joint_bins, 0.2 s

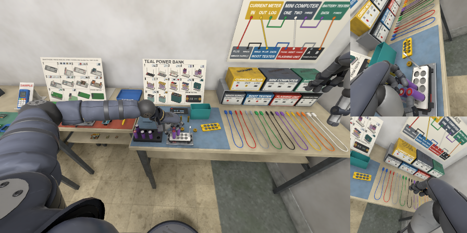R joints 113 53 -69 120 -93 102 -114, 444 -193 440, 0 0 -100, 100 0 0, 96, tips 15 -12 123, 21 106 124, 4 106 125, -13 107 122, -28 104 102. L joints 70 58 -89 108 66 -39 14, 522 179 77, 2 -3 -100, -74 68 -4, 12, tips 18 -29 106, 17 -65 108, 7 -45 62, -11 -42 56, -22 -42 51. Torso joints 759. Base. Camera 126 27 620, 66 24 -71, 34 -94 0

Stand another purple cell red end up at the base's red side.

128 129 128 129 128 128 128 255 128 128 128 128 128 128 128 128 128 128 128 128 128 128 128 138 134 128 135 137 121 127 36 128 129 128 128 127 128 128 128 128 128 128 128 128 128 128 128 128 128 128
